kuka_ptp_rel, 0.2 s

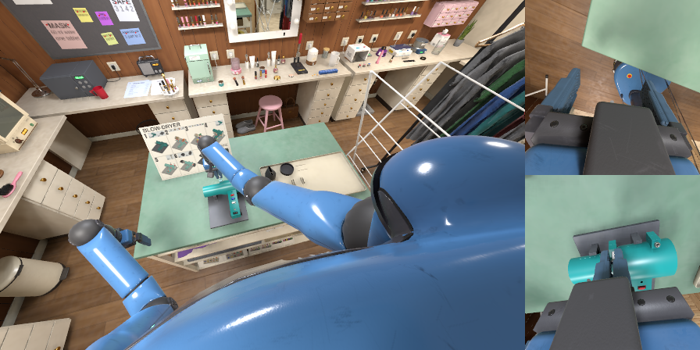R joints -18 43 48 0 -91 29, 642 -37 112, -1 -1 -100, -19 -98 1, 8. L joints 23 8 105 0 -112 -23, 441 371 121, 0 0 -100, 1 -100 0, 94. Torso joints 827. Base. Camera 95 -30 860, 50 -23 -83, -42 -91 0

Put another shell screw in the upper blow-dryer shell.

R: PTP_REL {A1 -0.04, A2 0.16, A3 -1.16, A4 0.00, A5 1.01, A6 0.04}
R: GRIP(0.0)
